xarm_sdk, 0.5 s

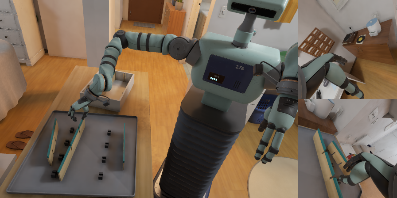R 435 -522 134, 5 -9 -100, 81 -58 9, 20, tips 13 23 104, 18 56 105, 4 55 105. L 497 117 443, 0 0 -100, -100 0 0, 81, tips 13 10 103, 18 -89 104, 3 -90 105. Base. Camera 892 -13 749, -75 -30 -59, -45 88 12
right.set_servo_cartesian([435.3, -522.2, 133.6, 174.8, 2.4, 53.9])
right.set_gripper_position(208)
right.move_thumb(12.7, 23.4, 104.3)
right.move_index(18.0, 56.1, 105.1)
right.move_middle(3.6, 55.3, 105.0)
left.set_servo_cartesian([496.6, 116.7, 443.4, -180.0, 0.0, -90.0])
left.set_gripper_position(850)
left.move_thumb(12.7, 10.3, 103.3)
left.move_index(17.8, -89.1, 104.3)
left.move_middle(3.5, -89.5, 105.2)
base.move(0.0, 0.0, 0.0)

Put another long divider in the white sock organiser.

right.set_servo_cartesian([507.1, -490.0, 130.7, 179.3, 0.7, 32.2])
right.set_gripper_position(210)
right.move_thumb(12.7, 22.5, 104.2)
right.move_middle(3.6, 54.7, 105.1)
left.set_servo_cartesian([497.5, 116.9, 442.9, -180.0, 0.0, -90.0])
